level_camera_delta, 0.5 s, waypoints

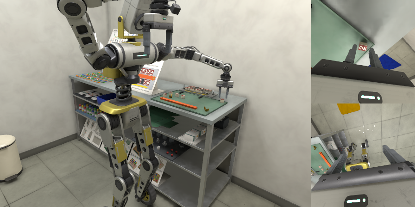R 11 59 750, 0 100 0, -64 0 -76, 110. L 500 421 1371, 0 100 0, 96 0 -28, 37. Base. Camera 1326, 1 34 94, 100 -2 0

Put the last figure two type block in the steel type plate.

R500501500 L500522499500500500478 B499500500
